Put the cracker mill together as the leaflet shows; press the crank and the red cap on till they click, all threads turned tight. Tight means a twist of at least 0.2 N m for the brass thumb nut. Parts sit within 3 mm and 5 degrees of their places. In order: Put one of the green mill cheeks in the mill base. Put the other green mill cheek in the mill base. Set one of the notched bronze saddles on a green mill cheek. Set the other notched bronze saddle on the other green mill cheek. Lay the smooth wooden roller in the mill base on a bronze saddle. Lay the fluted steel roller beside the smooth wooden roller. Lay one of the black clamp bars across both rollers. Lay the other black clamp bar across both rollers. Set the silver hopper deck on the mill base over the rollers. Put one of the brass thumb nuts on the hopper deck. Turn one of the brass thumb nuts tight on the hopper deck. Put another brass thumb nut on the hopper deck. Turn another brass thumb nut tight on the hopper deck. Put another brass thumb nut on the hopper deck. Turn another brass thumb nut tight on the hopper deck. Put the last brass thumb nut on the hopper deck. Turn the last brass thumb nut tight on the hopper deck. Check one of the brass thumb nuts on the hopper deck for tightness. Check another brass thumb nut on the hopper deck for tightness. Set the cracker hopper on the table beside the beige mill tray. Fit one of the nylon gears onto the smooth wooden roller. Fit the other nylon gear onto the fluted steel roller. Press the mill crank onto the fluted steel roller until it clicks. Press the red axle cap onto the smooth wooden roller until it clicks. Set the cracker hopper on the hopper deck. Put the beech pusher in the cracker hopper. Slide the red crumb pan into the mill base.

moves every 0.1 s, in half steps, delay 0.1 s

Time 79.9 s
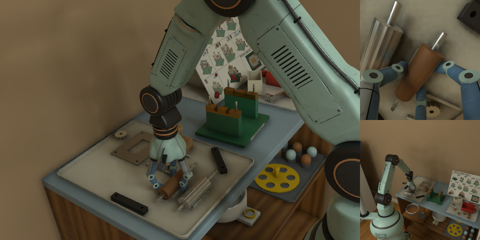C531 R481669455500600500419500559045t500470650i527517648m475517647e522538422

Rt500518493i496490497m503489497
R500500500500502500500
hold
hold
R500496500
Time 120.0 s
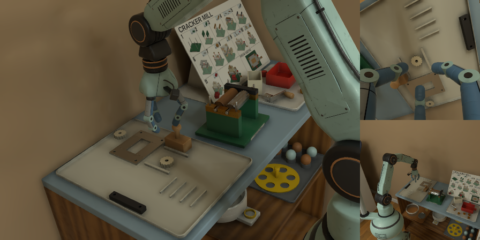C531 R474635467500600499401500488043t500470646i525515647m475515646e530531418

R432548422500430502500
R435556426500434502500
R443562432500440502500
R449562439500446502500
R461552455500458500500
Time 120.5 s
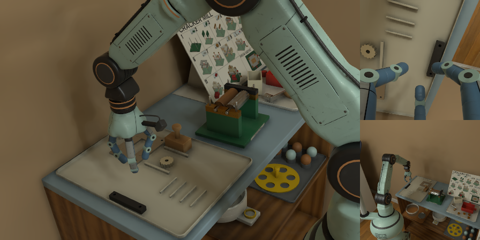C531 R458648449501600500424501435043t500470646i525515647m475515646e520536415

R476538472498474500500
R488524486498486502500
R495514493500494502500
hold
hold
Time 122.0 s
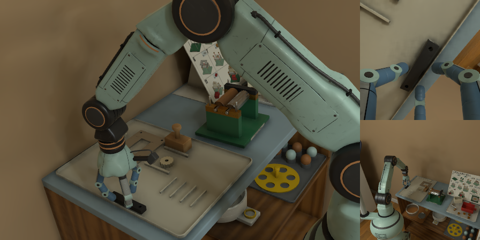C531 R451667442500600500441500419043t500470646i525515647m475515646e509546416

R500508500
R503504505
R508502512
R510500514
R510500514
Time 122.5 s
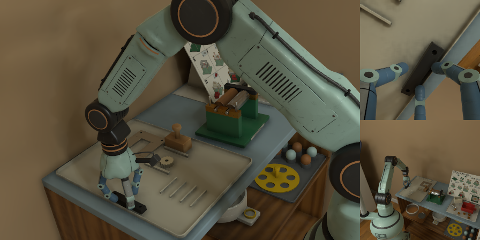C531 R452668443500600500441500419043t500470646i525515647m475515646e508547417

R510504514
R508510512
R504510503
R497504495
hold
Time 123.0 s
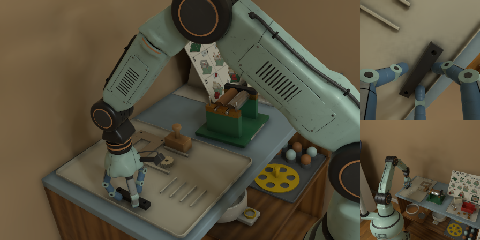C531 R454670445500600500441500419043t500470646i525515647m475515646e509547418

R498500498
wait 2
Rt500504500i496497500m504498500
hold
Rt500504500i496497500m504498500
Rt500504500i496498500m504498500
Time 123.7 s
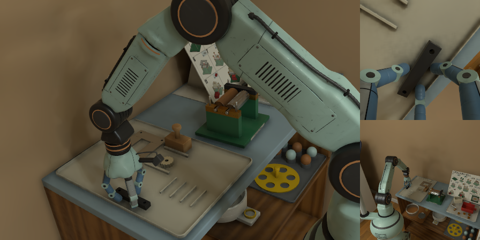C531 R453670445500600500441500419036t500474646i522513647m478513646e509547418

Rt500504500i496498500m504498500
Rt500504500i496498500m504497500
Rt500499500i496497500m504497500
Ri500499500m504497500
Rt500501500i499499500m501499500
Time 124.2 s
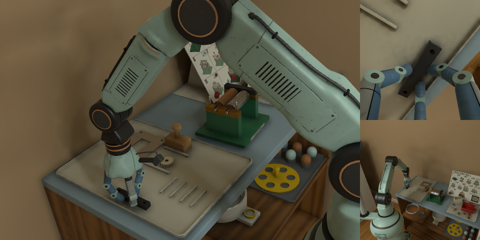C531 R453670445500600500441500419027t500476647i518510647m483510647e509547418

Rt500507498i494497497m504498498
Rt500511497i490494495m508495496
Rt500511496i488492494m510493494
Ri492493496m508492495
Rt500511496i493493496m507493496
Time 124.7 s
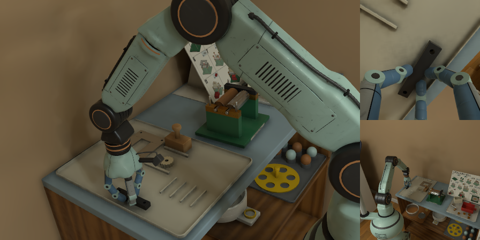C531 R453670445500600500441500419017t500478646i510509644m489509644e509547418

Rt500510496
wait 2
R500498500
R500492500
R500480500
R500468500
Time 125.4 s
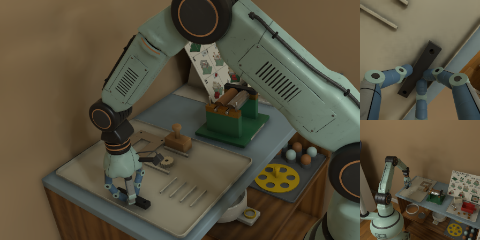C531 R453669445500600500441500419016t500478647i509509644m490509644e509546417

R500462500
R500462500
R500470500
R500480500
hold
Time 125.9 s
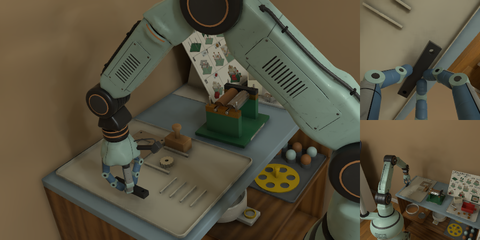C531 R454660445500600500441500419016t500478647i509509644m490509644e513542416

R500496500
hold
hold
R509496510
R521490522500498500500
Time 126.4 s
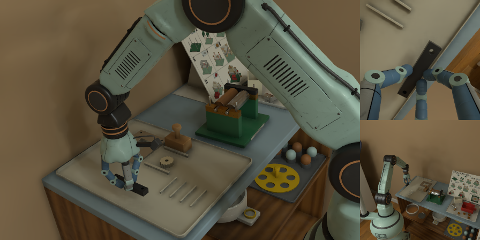C531 R454659445500600500441500419016t500478647i509509644m490509644e514541416

R536482539
R552476555502498498500
R565468570
R574464577503498496500
R578464580
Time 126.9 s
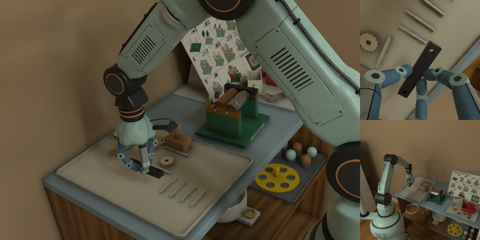C531 R467652459501600501442501418016t500478647i509509644m490509644e523536420

R579462582503498496500
R581462585
R578464582503498496500
R578462582505498497500t500511496i496493497m504493497
R579462584505498497500
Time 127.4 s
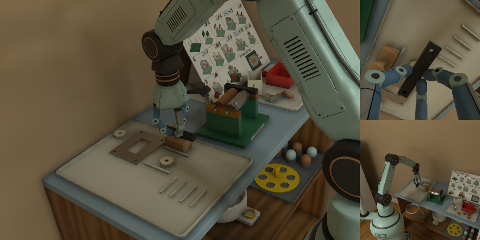C531 R489642482503600503444504417016t500478647i509509644m490509644e534532425

R579462582503498496500
R578464580503498496500
R574470577505498497500
R569476572
R554486556502498498500
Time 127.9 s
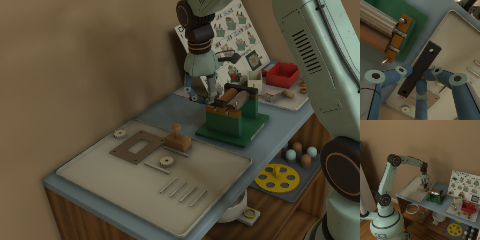C531 R511632504504600506446507416016t500478647i509509644m490509644e542532432

R536496539
R521504522
R509508510
R502506502502500498500
hold
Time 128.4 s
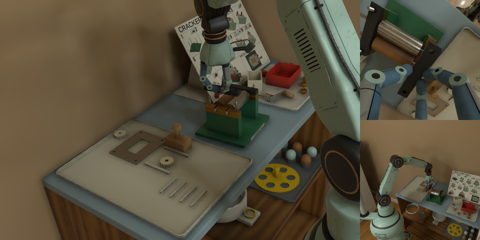C531 R518632512505600507446508416016t500478647i509509644m490509644e543533435

hold
hold
R500500500
R500504500
R500508500
R500508500502500502500
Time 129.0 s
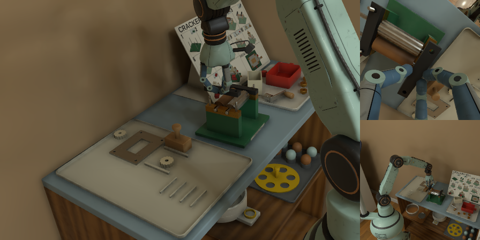C531 R518633511505600507446509416016t500478647i509509644m490509644e543533435

R500508498t500511495i497492497m504492497
R500508498
R500510498502502500500i495494496m505494496
R500510500
R500508500502500502500
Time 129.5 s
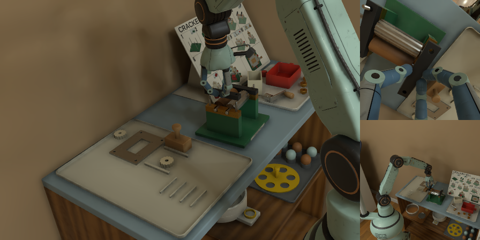C531 R518636511504600509446510417016t500477647i509508644m491508644e543533435

R500510500
R500510500
R500510500
R500510500
R500510498
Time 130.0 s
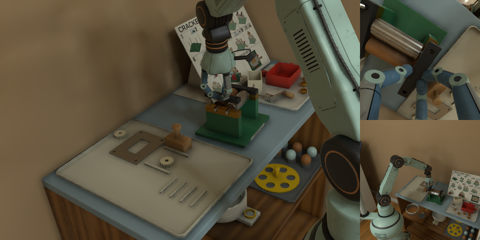C531 R518638511503600509446510417015t500478647i509509643m491509643e543534436

R500510498
R500510500
R500510502
R500510500
R500510500
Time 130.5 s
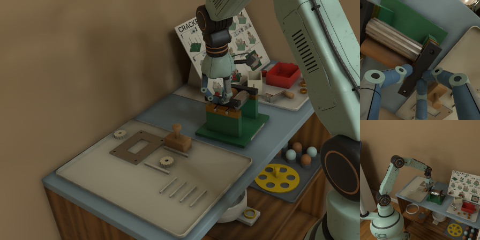C531 R518641511503600509446509417015t500478647i508509643m491509643e542535437

R500510500
R500510500
R500510500
R500510500
R500510500
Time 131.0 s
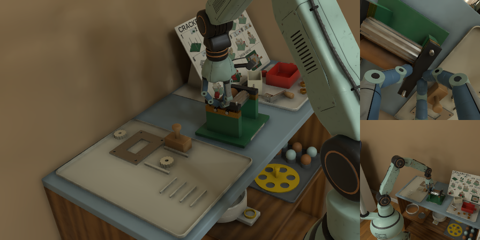C531 R518644511503600509446510417015t500478647i508509643m492509643e542535438

R500510500
R500510500
R500512500
R500500500
hold
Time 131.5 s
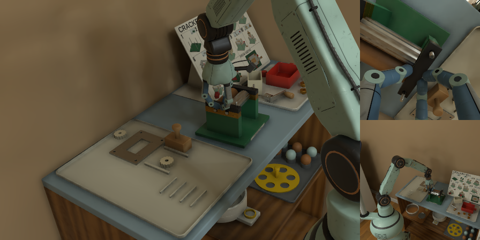C531 R518646511503599510446510417015t500478646i508509643m492509643e541536438

hold
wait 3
R498500500t500508497i498495498m502495498
Rt500503499i499498499m501498499
Rt500499500i501501500m499501500
Rt500497500i503502500m497502500
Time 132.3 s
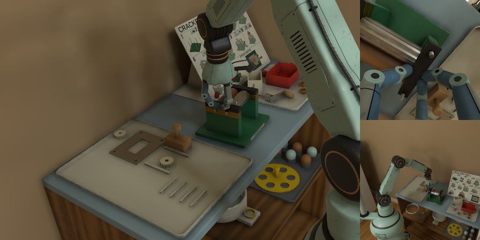C531 R518645511503600509446510417016t500477647i508509643m492509643e541536438

Rt500495500i504502500m495502500
Rt500494500i511504502m488504502
Rt500494500i511503503m489503503
Rt500495500i510502503m491502503
Rt500496500
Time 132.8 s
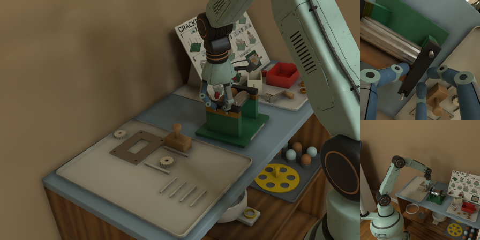C531 R518645511503600509446510417035t500470646i519513645m480513645e541536438

Rm497500501
Ri502500500
Rt500501500
Rt500502500i501500500
R500498500t500503500
R500486500
R498470498t500503500
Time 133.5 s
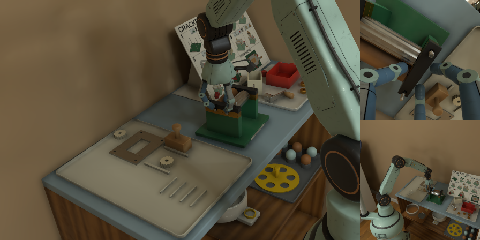C531 R518644511503600509446510417040t500470646i524513646m477513647e542535438

R499464496
R498466498
R500480500
hold
hold
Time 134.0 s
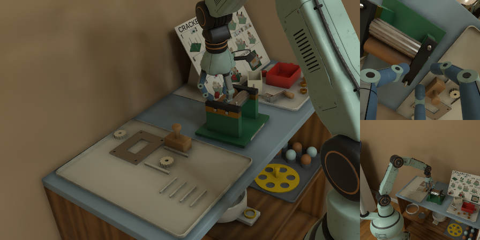C531 R518638511503600509446510417038t500472646i524514646m477513647e543533435

hold
Rt500497501i503502501m497502501
Rt500484505i514508505m486508504
Rt500467505i530518505m469518504
Rt500459501i539523500m460523500
Rt500465496i533519496m467519496
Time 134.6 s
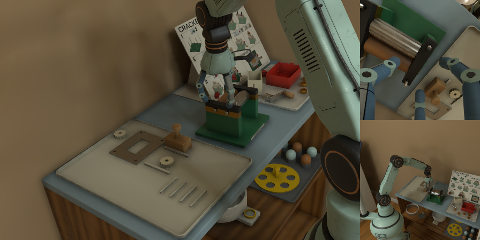C531 R518638511503600509446510417087t500447652i545526652m455526652e543533435

Rt500477495i520511495m481511495
hold
hold
hold
R486496498500504500500t500513500i490494500m509495500
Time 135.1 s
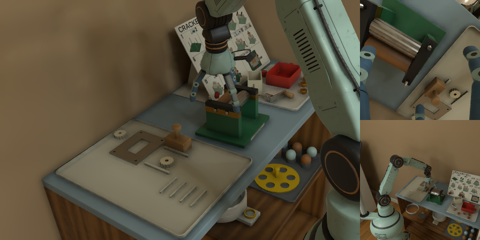C531 R518638510503600509446510417142t500417647i571541647m430540647e543533435

R470492495500510500500t500513500
R448488493500516502500t500511499i492495499m509495499
R426486492499522504500t500507499i492496499m508495499
R405486488497528504500t500506499i491495499m509495499
R393486486497532504500t500505500i491495500m510494500
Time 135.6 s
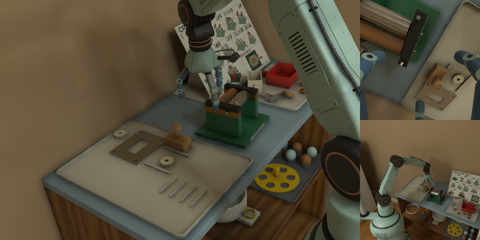C531 R501634508503600508432508427112t500435646i555532647m445532646e537536435

R385490485497536504500t500506500i490494500m511494500
R385496485497536504500t500507500i490494500m511494500
R383504486497536506500t500508500i490494500m511494500
R387512485497534506500t500508500i490494497m511494496
R393528486497532504500t500508500i490494493m510494492
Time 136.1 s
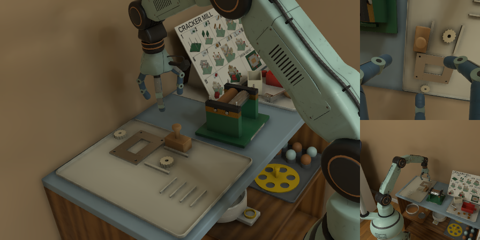C531 R470634504502600504411504454081t500445646i540523646m461522646e522548439

R401544487497530504500t500508500i490494489m510494488
R411564489497528504500t500511497i495497494m504498494
R423580489497524504500t500512493i496498494m503498495
R433592491497522504500t500512490
R442594492500518502500t500505494
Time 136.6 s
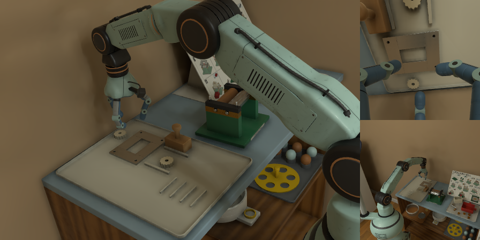C531 R446652501501600500402501478053t500463640i529517635m471517634e507570444

R458582495500512502500t500503495
R470566497500510502500t500502497
R482546499t500501502i496498499m503498499
R490528500500502502500t500499502i499500500m500501500
R496512499t500501499m500501500
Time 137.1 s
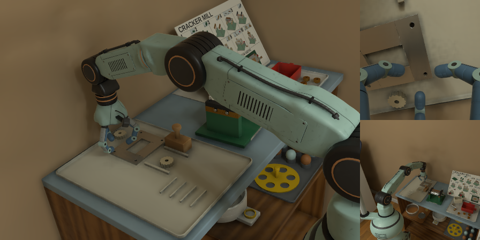C531 R438668500501600500401501486048t500466637i527516634m473516633e501584446

Rm498501501
Rt500501497i501500500
Ri501500500m499500500
hold
R502504502
R502506502
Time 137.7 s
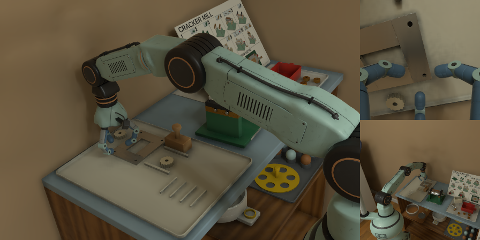C531 R438669500500600500401500486050t500467634i528516634m471517634e502584446

R502508502502502500500
R502508502
R502508502
R502508502
R500510502
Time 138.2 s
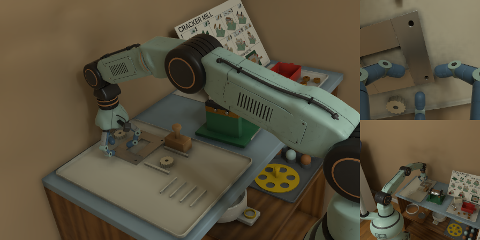C531 R438671501500600500401500487050t500467634i528516634m471517634e502585447

R500510500500500502500
R500510500
R500510500
R500512500
R500512500
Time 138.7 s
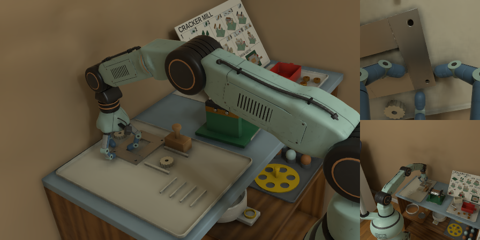C531 R438673501500600500401500487050t500467634i528516634m471517634e501586447

R500512500
R500500500
hold
hold
hold
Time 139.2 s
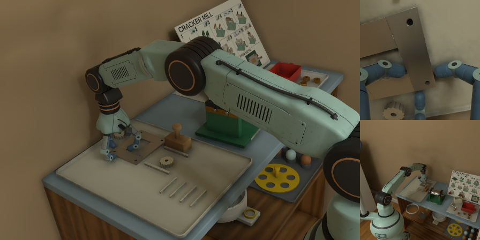C531 R438674501499600500401500487050t500467633i528516633m471517633e501586447

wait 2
Rt500505499i496498499m505497499
hold
Ri496498499
Rt500497501i495497500m505497500
R500500500t500501499i494497497m506497497
R500502500t500510495i485491490m515491490
R502504500t500515493i482490487m518490487
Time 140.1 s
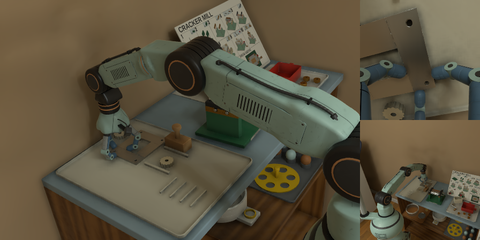C531 R438674501499600500401500487041t500469633i523514632m477514632e501586447

Ri482489488m518489487
Rt500516493m519489487
Rt500516492i481488487m520488486
Ri481488486
Rt500517492i480487486m521487485
hold
Rt500518491i479487485m522486484
Rt500519490i478486484m522486483
hold
Ri477485482m523485481
Rt500520489m524485481
hold
R500502500
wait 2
R500500500
R500498500
R500490500
R500478500
R500464500
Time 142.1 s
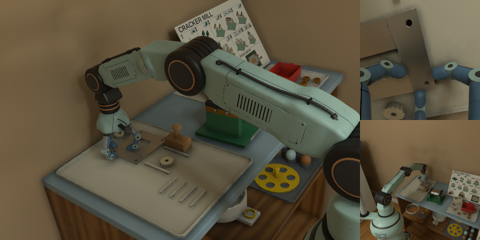C531 R438673501500600500401500487041t500469634i523514632m477514632e501586447

R500456500
R500458502t500522486i478487484m522486483
R500468500
R500482500
R500494500500500498500
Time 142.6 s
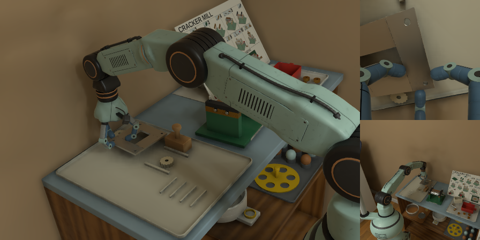C531 R438663501499600500401499487040t500468635i522513631m478513632e503580446

hold
hold
R506486501t500523485i479486485m521485484
R514470502
R525448506500500498500
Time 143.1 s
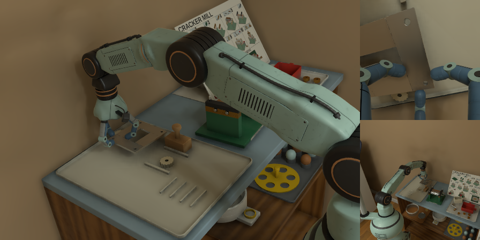C531 R439661501500600500401500487040t500468635i522513632m478513632e504578446

R539428509501498496500
R551412511
R561404512501498496500t500523483
R575416515
R588432519501498494500
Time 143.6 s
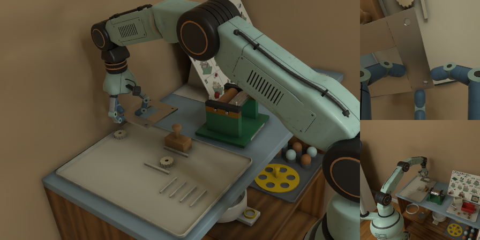C531 R452640504501600501401501485040t500468635i522513632m478513632e514559443

R600454521501498494500
R607470524501498494500i480486486m520484484
R616486523501496494500
R616496523501496492500
R618498524501498492500
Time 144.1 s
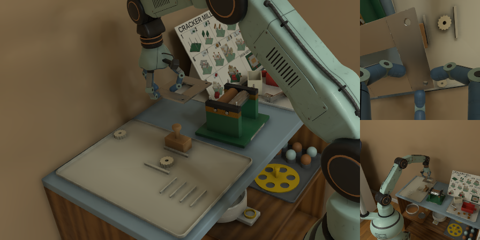C531 R482631510505600502402505483040t500468635i522513632m478513632e528544441

R619498526501498494500
R612500523501496494500
R600504521501496492500
R581510516
R557514512t500524482i481486487m520484485
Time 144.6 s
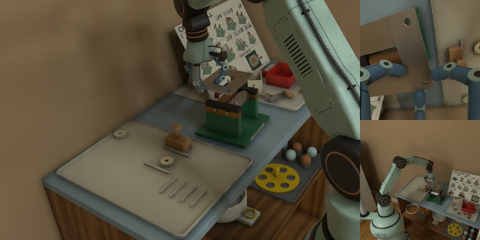C531 R512632516509600503402510480040t500467635i522513631m478512632e540538441

R533514508
R513510504
R502506500
hold
hold
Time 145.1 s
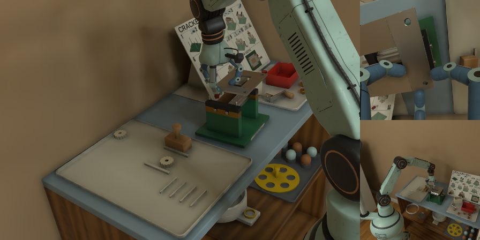C531 R518635517510599503403510480040t500468635i522513632m478513632e541538442

R500498500500500498500
hold
Ri482485488m519484486
R498502500
R494504501
